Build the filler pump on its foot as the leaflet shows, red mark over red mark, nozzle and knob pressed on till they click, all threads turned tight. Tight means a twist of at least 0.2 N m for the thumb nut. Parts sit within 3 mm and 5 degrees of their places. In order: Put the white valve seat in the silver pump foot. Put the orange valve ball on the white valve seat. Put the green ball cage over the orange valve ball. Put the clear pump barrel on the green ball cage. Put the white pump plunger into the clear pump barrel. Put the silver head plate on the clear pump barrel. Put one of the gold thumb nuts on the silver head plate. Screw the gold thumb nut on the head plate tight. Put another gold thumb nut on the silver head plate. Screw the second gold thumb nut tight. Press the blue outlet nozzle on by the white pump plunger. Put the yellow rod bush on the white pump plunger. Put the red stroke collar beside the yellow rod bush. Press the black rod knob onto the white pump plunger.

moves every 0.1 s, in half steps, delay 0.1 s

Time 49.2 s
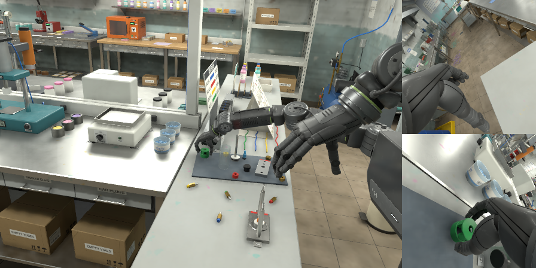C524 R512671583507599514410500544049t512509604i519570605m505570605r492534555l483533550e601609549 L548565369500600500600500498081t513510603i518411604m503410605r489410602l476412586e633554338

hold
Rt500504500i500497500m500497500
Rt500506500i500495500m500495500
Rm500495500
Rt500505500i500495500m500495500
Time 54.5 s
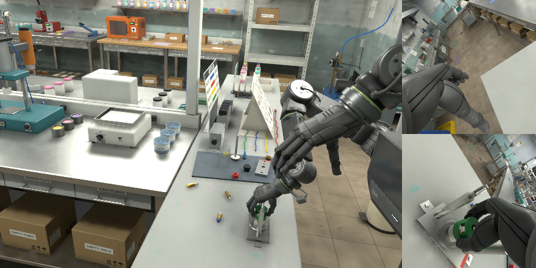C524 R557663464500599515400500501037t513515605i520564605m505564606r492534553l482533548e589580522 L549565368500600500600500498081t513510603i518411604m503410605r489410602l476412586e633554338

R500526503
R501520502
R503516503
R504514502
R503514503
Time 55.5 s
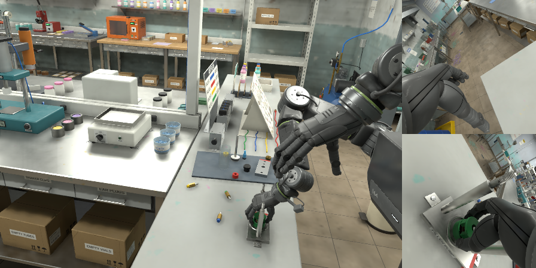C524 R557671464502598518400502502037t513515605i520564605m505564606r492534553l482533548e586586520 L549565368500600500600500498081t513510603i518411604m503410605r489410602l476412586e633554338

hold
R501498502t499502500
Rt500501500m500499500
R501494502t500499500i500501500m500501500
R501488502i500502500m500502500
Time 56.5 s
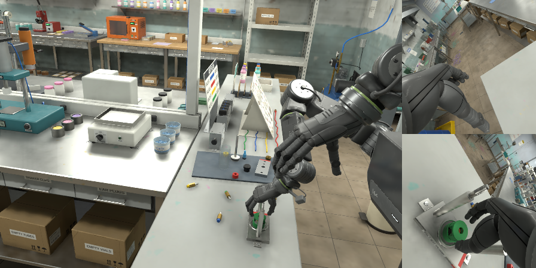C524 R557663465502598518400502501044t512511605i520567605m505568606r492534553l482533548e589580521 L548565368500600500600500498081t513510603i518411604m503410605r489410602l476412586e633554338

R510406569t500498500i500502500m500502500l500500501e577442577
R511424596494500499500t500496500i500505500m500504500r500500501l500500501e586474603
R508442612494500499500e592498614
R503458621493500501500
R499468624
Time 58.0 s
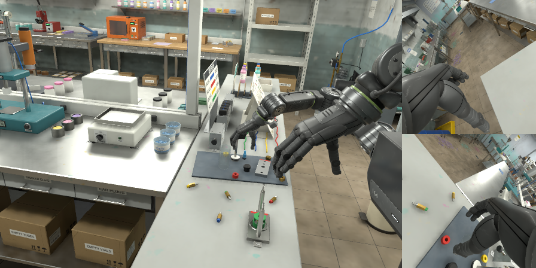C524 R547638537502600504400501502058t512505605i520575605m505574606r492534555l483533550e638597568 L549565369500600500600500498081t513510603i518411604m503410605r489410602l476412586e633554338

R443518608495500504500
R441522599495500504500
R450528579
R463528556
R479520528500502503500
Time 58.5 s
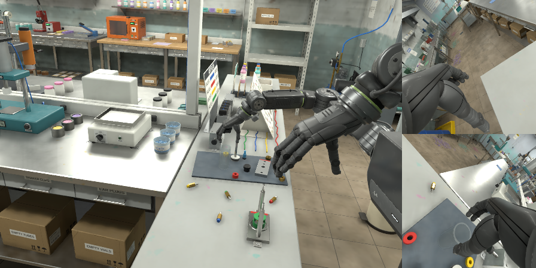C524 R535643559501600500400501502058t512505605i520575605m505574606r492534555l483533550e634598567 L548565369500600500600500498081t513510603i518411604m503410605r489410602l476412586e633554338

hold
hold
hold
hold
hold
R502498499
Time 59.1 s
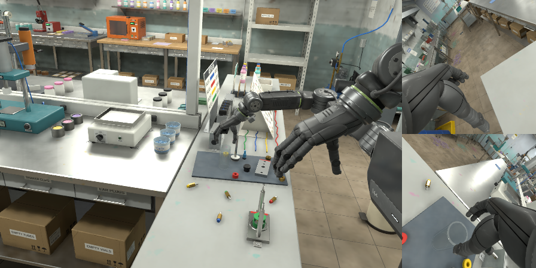C524 R533645561500600500400500502058t512505605i520575605m505574606r492534555l483533550e631598567 L549565369500600500600500498081t513510603i518411604m503410605r489410602l476412586e633554338

hold
R502498496
hold
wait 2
R504518499500498500500
R504540499
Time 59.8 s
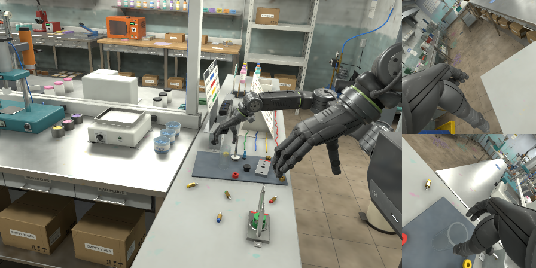C524 R533645561500600500400500502058t512505605i520575605m505574606r492534555l483533550e631598567 L549565369500600500600500498081t513510603i518411604m503410605r489410602l476412586e633554338

R504550499
R502544499
R502526499
hold
hold
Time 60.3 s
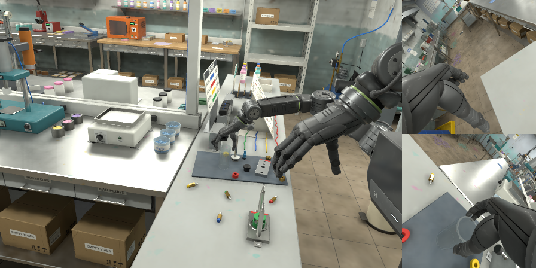C524 R533654561500600500400500502058t512505605i520575605m505574606r492534555l483533550e631600567 L548565369500600500600500498081t513510603i518411604m503410605r489410602l476412586e633554338

Ri500497500m500497500
Rt500506500i500495500m500495500
Rt500509500
Ri500495500m500495500
Rt500502500i500495500m500495500
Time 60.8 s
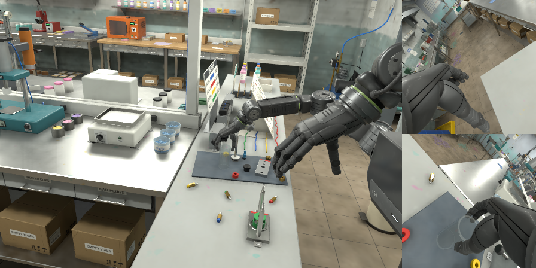C524 R533654561500600500400500502048t512510605i520570605m505570606r492534555l483533550e631600567 L549565369500600500600500498081t513510603i518411604m503410605r489410602l476412586e633554338

Rt500499500i500499500m500499500
Rt501505499i499498500m500497499r500500499l500500499
Rm500499499r500500497l500500498
Rt501507499m500498499
Ri500497500m500496500l500500498
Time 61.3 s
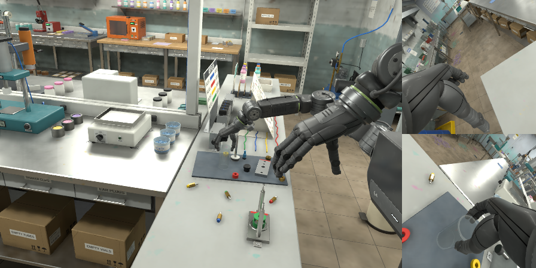C524 R533654561500600500400500502046t513511605i520569605m505569605r492534554l482533549e631600567 L549565369500600500600500498081t513510603i518411604m503410605r489410602l476412586e633554338

Rt500506500i500496500r500500498l500500498
Rr500500498
hold
Rm500497499r500501498l500501498
R500494497
R492478483
R480458465
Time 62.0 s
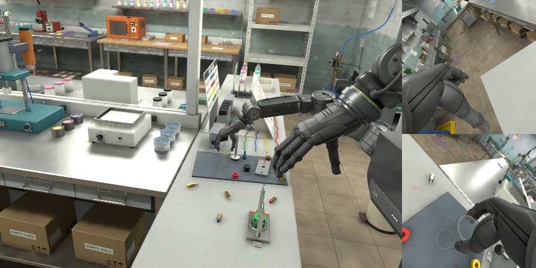C524 R533654561500600500400500502045t513510605i520568606m505568605r492535550l482534545e631600567 L549565369500600500600500498081t513510603i518411604m503410605r489410602l476412586e633554338

R464448434
R453448410
R447454389
R447462381
R455468374e430464451
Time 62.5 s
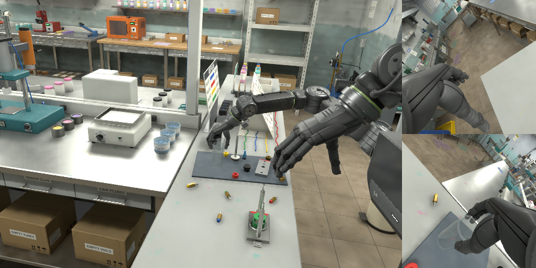C524 R524644544500600500400500502045t513510605i520568606m505568605r492535549l482534545e622595562 L548565369500600500600500498081t513510603i518411604m503410605r489410602l476412586e633554338

R466472371t499507499e436464449
R480476367e441468450
R493478367e451470452
R510482366e458470454
R524486367e465470456
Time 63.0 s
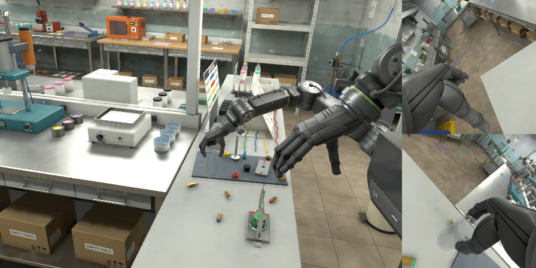C524 R518638515500600500400500502045t512511604i520568606m505568605r492535549l482534545e609587552 L549565369500600500600500498081t513510603i518411604m503410605r489410602l476412586e633554338

R541488372e471472461
R556490378e478470464
R572494385
R584498394
R593502402
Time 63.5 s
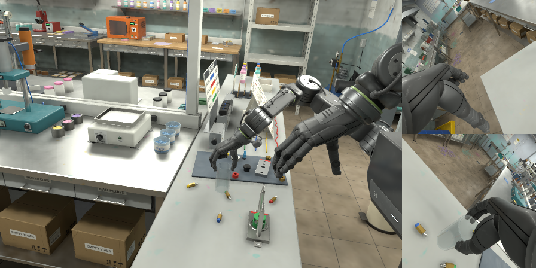C524 R528637487499600501400499502045t512511604i520568606m505568605r492535549l482534545e603581543 L549565368500600500600500498081t513510603i518411604m503410605r489410602l476412586e633554338

R599504410t501506500
R606508417e490476472
R608514426e489476470
R593522443e487484472
R571524461e487494477
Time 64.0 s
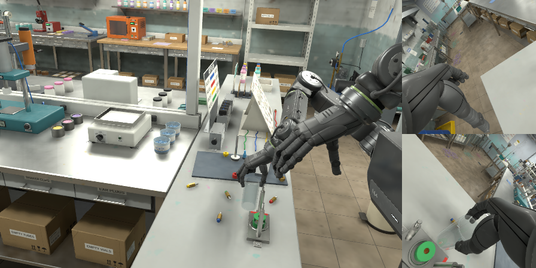C524 R550639468499600500400499502045t512510605i520568606m505568605r492535549l482534545e601575537 L549565368500600500600500498081t513510603i518411604m503410605r489410602l476412586e633554338

R542518479e490500488
Re493502495
hold
hold
hold
hold
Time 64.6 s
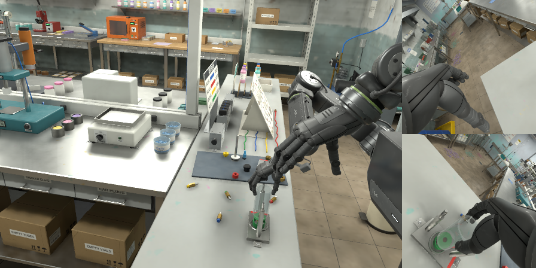C524 R557642464500600500400500502045t512510605i520568606m505568605r492535549l482534545e599575534 L549565368500600500600500498081t513510603i518411604m503410605r489410602l476412586e633554338

hold
R503500503
hold
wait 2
R501504502497500500500
R501510502
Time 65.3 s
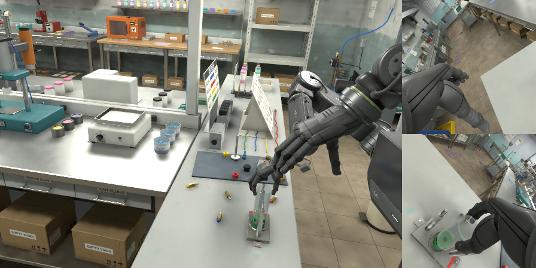C524 R557642464500600500400500502045t512510605i520568606m505568605r492535549l482534545e599575535 L549565368500600500600500498081t513510603i518411604m503410605r489410602l476412586e633554338

R501514502497500500500
R503516500
R503520500
R504526502
R503534500
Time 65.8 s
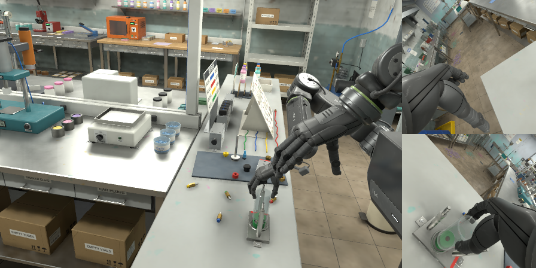C524 R557646464500600499400500502045t512510605i520568606m505568605r492535549l482534545e598577535 L549565368500600500600500498081t513510603i518411604m503410605r489410602l476412586e633554338

R501538502e488518494
R501534502e489516496
R501524502e493510498
hold
R503504500498500501500
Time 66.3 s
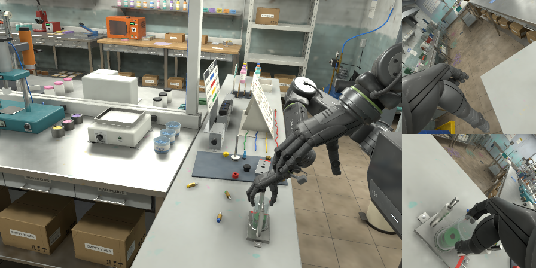C524 R557653464500600499400500501045t512510605i520568606m505568605r492535549l482534545e596580534 L548565368500600500600500498081t513510603i518411604m503410605r489410602l476412586e633554338

hold
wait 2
R501498502t500503500i500499500m500499500
Rt500501500i500501500m500500501
R501494502t500499500m500501500
R503488503t500498500i500502500m500502500
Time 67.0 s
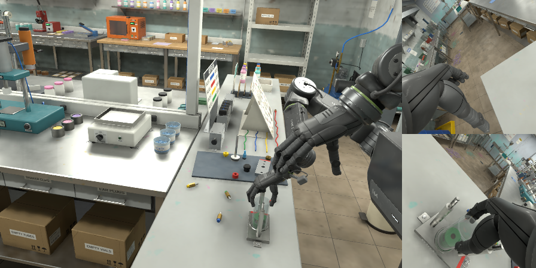C524 R557653464500600498400500501047t512510605i520569606m505569606r492535549l482534545e596581534 L549565368500600500600500498081t513510603i518411604m503410605r489410602l476412586e633554338

R505468509t500497500i500502500m500502499
R508448522t500497500i500503500m500503500
R515434550501496502500t500496500i500504500m500505500r500500502l500500501
R520430579501492504500i500504500r500498503l500498502e581486581
R523438602501488504500t501498500l500499503e603504599
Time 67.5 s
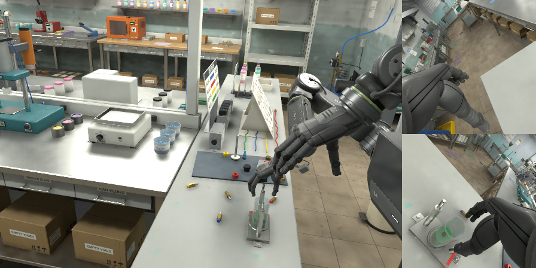C524 R559644470499600498400499500055t512506605i520573606m505573605r492535550l482534545e601578539 L548565368500600500600500498081t513510603i518411604m503410605r489410602l476412586e633554338

R523448615499488506500t501502500i500498500m500497500r500499505l501499504e616524602
R520462620501488504500t501508500i500491500m500490500
R517468623501490504500t500511500i500489500m500488500
R514476625501490504500t500511500i500489500m500488500l500500501
R510480628501490504500t500510500i500488500m500488500
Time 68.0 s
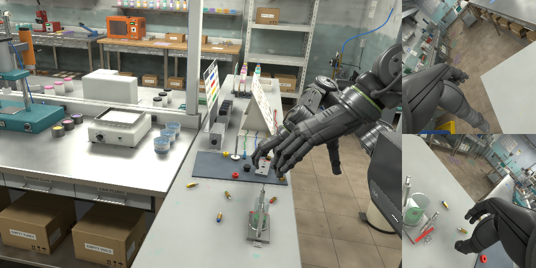C524 R562634495495600498400495492040t513513605i520566606m505565606r492534556l483533550e626584561 L549565369500600500600500498081t513510603i518411604m503410605r489410602l476412586e633554338

R506486629502490506500t500510500i500494500m500495500
R500490628502490506500t500504500i500494500m500495500
R495492627502490506500t500504500
R492494627501490504500t500503499i499496499m500496499r500500499l500500499
R488496628501490504500t500502500i500499500m500499500l501500500
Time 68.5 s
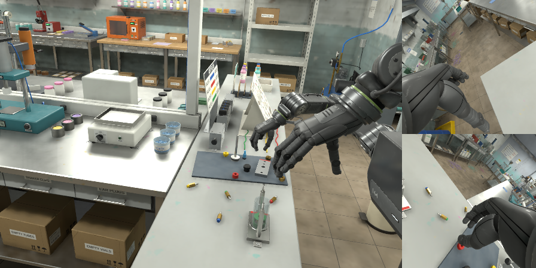C524 R562631524491600497402491484021t513522605i520555606m505555606r492534556l482533550e648604571 L549565369500600500600500498081t513510603i518411604m503410605r489410602l476412586e633554338

R484500626501490504500l501500500
R478502626502490506500l500500501
R474504624502492506500e506512498
R470508622502490506500
R467512622501490507500
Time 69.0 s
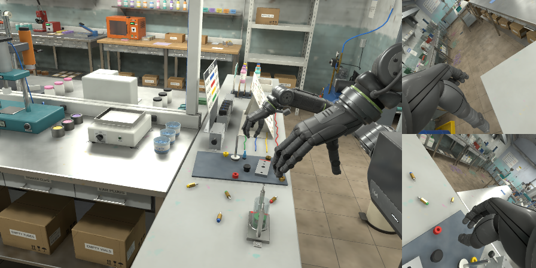C524 R557631552488599496404487476019t513524605i520555606m505555606r492534555l482533550e655611571 L549565369500600500600500498081t513510603i518411604m503410605r489410602l476412586e632554338

R463516617501490507500
R463520610501490507500
R468526588501492504500
R475528564503494503500
R485520535
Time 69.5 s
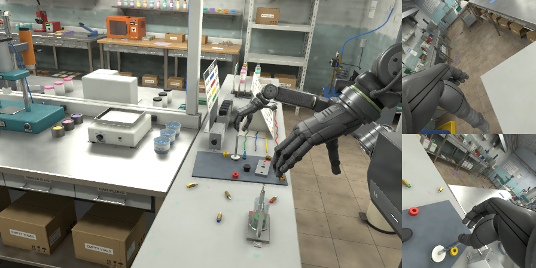C524 R550636576484599493407483469019t513524605i520555606m505555606r492534555l482533551e650607571 L549565369500600500600500498081t513510603i518411604m503410605r489410602l476412586e632554338

hold
hold
hold
hold
hold
hold
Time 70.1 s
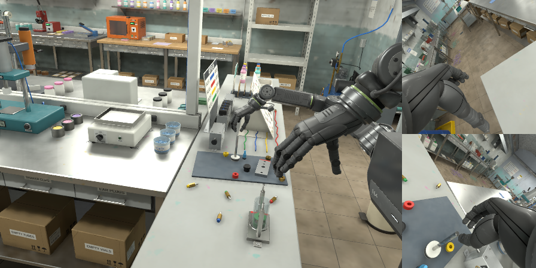C524 R548638579484599495407483468019t513524605i520555606m505555606r492534555l482533551e647606571 L549565369500600500600500498081t513510603i518411604m503410605r489410602l476412586e633554338

R502498496
R502498493
hold
hold
hold
R503516497
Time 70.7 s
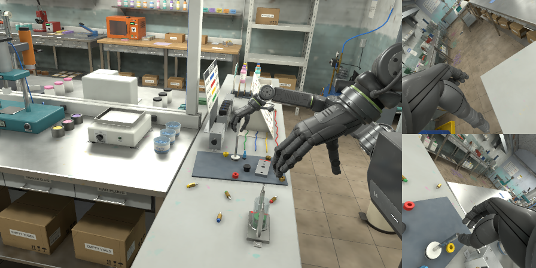C524 R548638578484599495407483468019t513524605i520555606m505555606r492534555l482533551e647606571 L549565369500600500600500498081t513510603i518411604m503410605r489410602l476412586e632554338

R504538499
R504556499
R502566499
R502566499
R502562499
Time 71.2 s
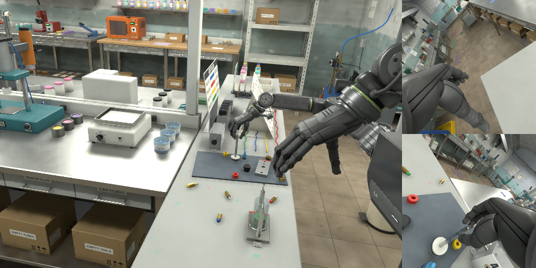C524 R548648578484599495407483468019t513524605i520555606m505555606r492534555l482533551e648607571 L549565369500600500600500498081t513510603i518411604m503410605r489410602l476412586e632554338

R503552497
R503540497
R503524497
hold
hold
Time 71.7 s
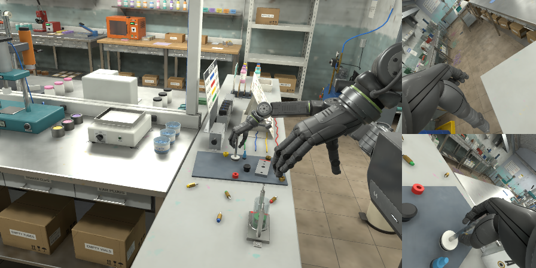C524 R548658578484599495407483468019t513524605i520555606m505555606r492534555l482533551e647608571 L549565369500600500600500498081t513510603i518411604m503410605r489410602l476412586e633554338

Rt500504500i500496500m500497500
Rt500507500i500493500m500494500
hold
Rt500506500i500493500m500494500
Rt500506499i500493499m500494499
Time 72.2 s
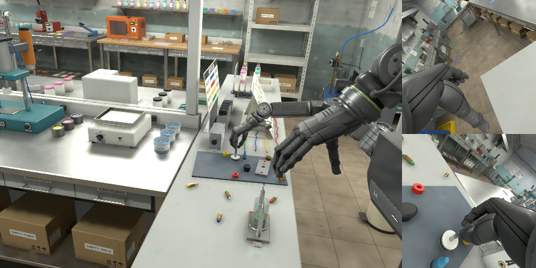C524 R548659578484599495407483468009t513529605i520550606m505550606r492534555l482533551e647608571 L549565369500600500600500498081t513510603i518411604m503410605r489410602l476412586e633554338

Rt500503499i500493499m500494499
Rt500505498i499497498m500498498l500500499
Rt501510497i498497499m499497498r500500498l500500498
Rt501513495i498498498m499496497l501500498
Rt501510497r500500497l501500498
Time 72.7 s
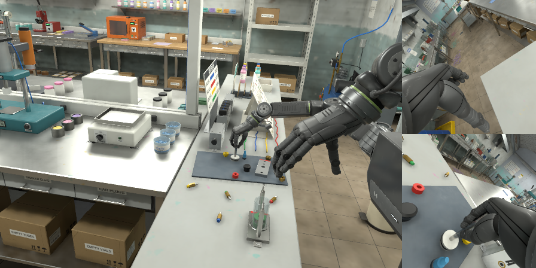C524 R548659578484599495407483468003t513531605i520545606m505547605r492534554l482533549e647608571 L549565369500600500600500498081t513510603i518411604m503410605r489410602l476412586e632554338

Rt500507498i499497499m500496499l501500498
Ri499496499r500500498
Rr500500498l500500498
Rm500496498r500500498l500500498
R502494496
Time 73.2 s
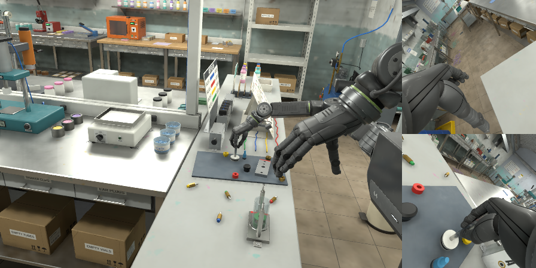C524 R548659578484599495407483468002t513532605i520546606m505547606r492533551l482533547e647608571 L549565369500600500600500498081t513510603i518411604m503410605r489410602l476412586e633554338

R496478480500502500500
R493458457
R489442426500506500500
R488436402500510500500r500501499l500501499
R485436386500512500500t499509497m500496498
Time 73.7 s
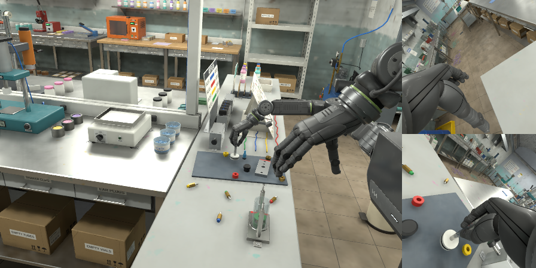C524 R547653572484599495406483469002t513532605i520546606m505547605r492533550l482533545e648608571 L549565369500600500600500498081t513510603i518411604m503410605r489410602l476412586e633554338

R486438378498510501500t499510496i499496498
R491442374498510501500m500495497r499501499l500501499
R494444374498510501500
R498448373498510501500t500509497r500501499l500501499
R502450372498510501500r500501499l500501499
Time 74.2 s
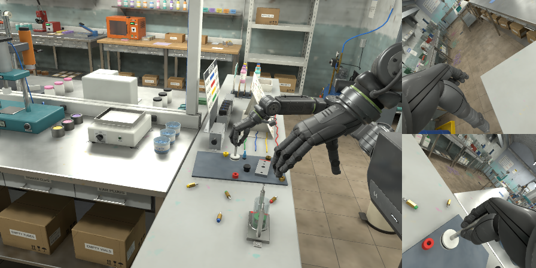C524 R544639543483599497404483478002t512532604i520545605m505547605r491535548l482534544e646606570 L548565369500600500600500498081t513510603i518411604m503410605r489410602l476412586e632554338

R505452370500510500500
R508452370500510500500
R512456372497510500500
R517458371497510500500e433446471
R520460371498510501500e430436464
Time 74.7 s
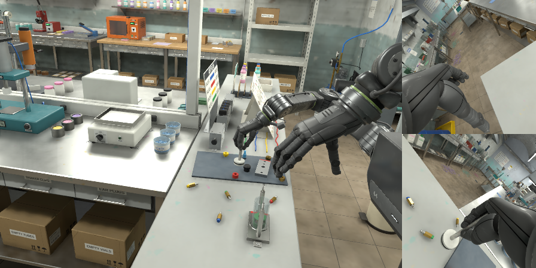C524 R545629515483599498403483486002t512532604i520545605m505547605r492536548l482535543e635598568 L548565369500600500600500498081t513510603i518411604m503410605r489410602l476412586e633554338

R524462370500510500500e425432455
R530466371500510500500e425432445
R532468371499512498500e423432436
R538474372498512501500e428420420
R541482372498512501500e438402404
